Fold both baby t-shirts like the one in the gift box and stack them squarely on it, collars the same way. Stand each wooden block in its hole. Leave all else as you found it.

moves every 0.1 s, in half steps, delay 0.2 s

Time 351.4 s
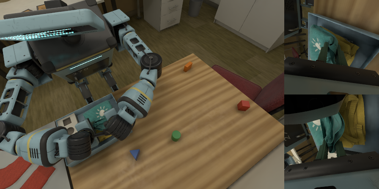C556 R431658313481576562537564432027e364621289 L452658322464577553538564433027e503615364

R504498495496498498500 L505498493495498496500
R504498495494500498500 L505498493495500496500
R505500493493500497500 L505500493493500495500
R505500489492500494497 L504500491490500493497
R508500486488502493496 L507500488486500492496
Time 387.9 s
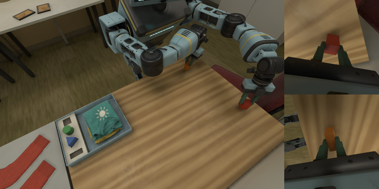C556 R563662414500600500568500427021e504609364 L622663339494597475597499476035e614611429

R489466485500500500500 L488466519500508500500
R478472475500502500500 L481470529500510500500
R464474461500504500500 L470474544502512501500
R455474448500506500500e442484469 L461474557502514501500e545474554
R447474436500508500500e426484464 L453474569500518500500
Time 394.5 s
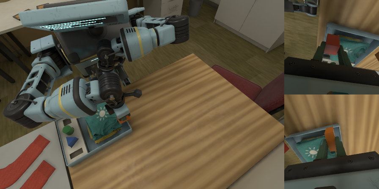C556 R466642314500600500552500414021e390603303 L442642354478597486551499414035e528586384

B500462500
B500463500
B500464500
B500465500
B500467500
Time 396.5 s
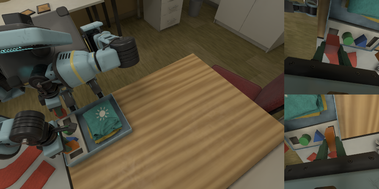C556 R416642284500600500552500414021e341603273 L392642324478597486551499414035e478586355

hold
hold
hold
hold
hold
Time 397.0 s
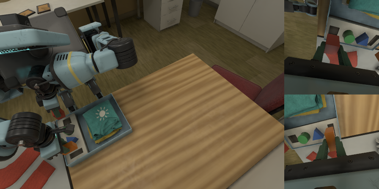C556 R415642284500600500552500414021e339603272 L391642323478597486551499414035e476586354

R500512500 L498510499
R498524499 L499522497
R496534498 L499532497
R496538498 L497538497
R498540499 L495538496
R498538499 L497536497
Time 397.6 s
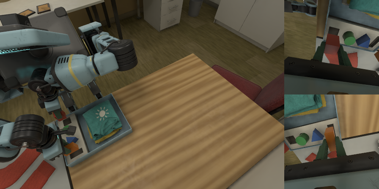C556 R414647283500600500552500415021e339605272 L391647323478597486551500414035e476588353

R498534499 L499532497
R498528499 L499526497
R498516499 L498514499
L500504500
hold
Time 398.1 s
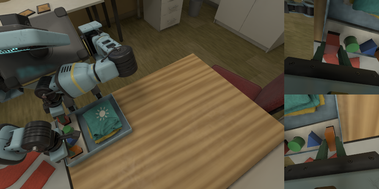C556 R414657283500600500552500414021e338611271 L390656322478597486551500414035e476594350

hold
R500500500 L500502500
R502504501499498502500 L503504499e499494502
R503508499 L503508499
R500510500 L502510501
R500510500 L500510500
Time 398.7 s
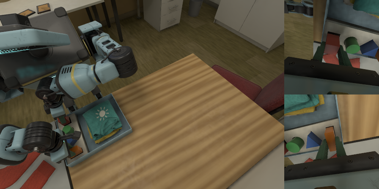C556 R414658283500600500552500415021e338611271 L390657322478597486551499414035e476593350

R500496500 L500500500
hold
hold
R500500500
hold
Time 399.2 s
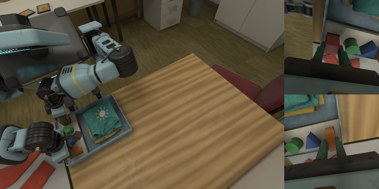C556 R414658283500600500553500415021e338612271 L390658322478597486551499414035e476594350

hold
L500500500501502498500
R500502500 L501498503
L501500503500504500500
R500504500 L502502501
R500504500 L500504500
R500506500 L500506500
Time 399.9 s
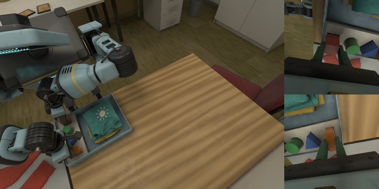C556 R414659283500600500553500415021e338612271 L390658322478597487549499413035e476594350

R500506500 L500508500
R500508500 L500508500
R500508500 L500508500
R500508500 L500508500
R500508500 L500508500
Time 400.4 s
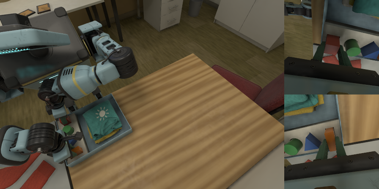C556 R414660283500600500553500415021e338613271 L391660322478597487549499413035e476595350

R500508500 L500506500
R500500500 L500498500
hold
hold
hold
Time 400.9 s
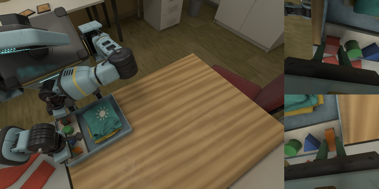C556 R414661283500600500553500415021e338614271 L390660322478597487549499413035e476596350

hold
hold
R500500500500500500513 L500502500500500500510
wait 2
R500498500 L500498500
R500488500 L500488500
R500474500 L500476500
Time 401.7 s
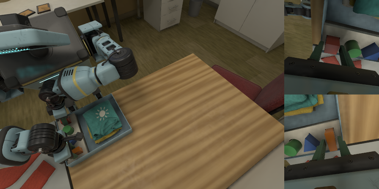C556 R414661283500600500553500415034e338614271 L390661322478597487549499413045e476596350

R500458500 L500458500
R500444500 L501442498
R500434500 L501436498
R500436500 L500438500e499466513
R500460500 L500462500
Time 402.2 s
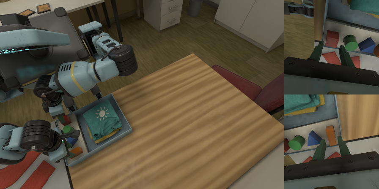C556 R414653283500600500553500415034e338610271 L391652322478597487549499413045e476592351

L500486500
hold
hold
R487496501500504500505 L518496508503496499504
R471490501500506500512 L540490517503494497510
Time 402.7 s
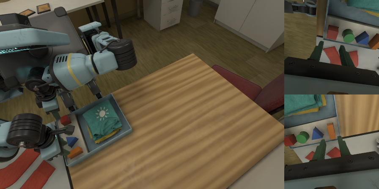C556 R414644283500600500553500415034e339605272 L391643322478597487549499413045e476587353

R461486499500506500500 L555486523503492497500
R455484498500508500508 L561484526504492495507
R450482500500510500500e449480498 L568484529504492495500e546490550
R446480499502510501509e443464502 L575482532505490493507e547488557
R444478500502510501500e440472503 L581480534505488493500e551494563
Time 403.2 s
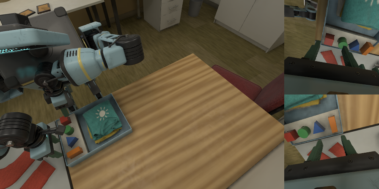C556 R406641283500600500548500412054e332605271 L402640326481597488554500416062e484587360

R439478500500510500509e440486503 L585478536507488494509e552500568
R437478499500512500500e439494505 L587480537507488494500e548504571
R437476499500512500509e440494507 L588480538508488492508e543502573
R435478499502512501500e440494509 L590478538506488492500e541504578
R435478499502512501509 L590476538505488493507e535506580
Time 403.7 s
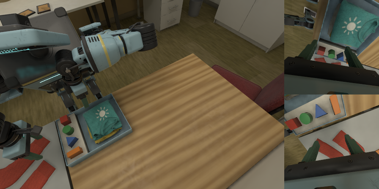C556 R388635283500600500538500407078e312599272 L426635337488599491563501423084e501586382

R437478499500512500500 L588478538507490494500e531510576
R439478500499510502508 L585480534508490492507e526510572
R440480498501510503500 L584480533508488492500
R444480498502510501507 L578480531505488493506
R448482500500510500500 L572482531505490493500
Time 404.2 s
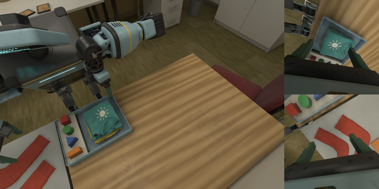C556 R371629282500600500528500404098e296598276 L450629347494600496571501430100e509589403

R452484499500508500505 L564484527504492495504
R460486498500508500500 L556486522504494495500
R468488499 L549488519504494495500
R480494500501504503500 L528492512
L509498504
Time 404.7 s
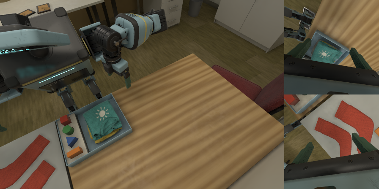C556 R359625282501600500520500402110e287599280 L466625354498600499576501435110e511592414

R501500498500500500500
hold
hold
hold
hold
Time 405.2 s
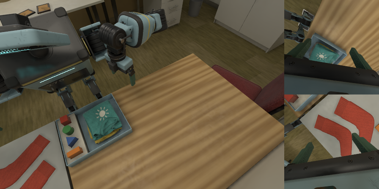C556 R357624282500600500518500402110e285599281 L470624356500600500577500437110e511593416

hold
hold
hold
hold
hold
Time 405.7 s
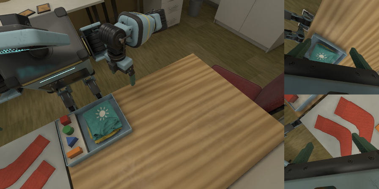C556 R357624282500600500518500402110e285599281 L470624356500600500577500437110e511593416

hold
hold
hold
hold
hold
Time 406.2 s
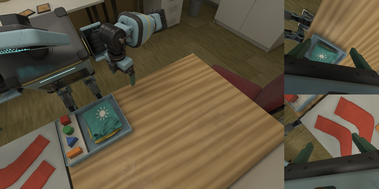C556 R357624282500600500518500402110e285599281 L470624356500600500577500437110e511593416

done
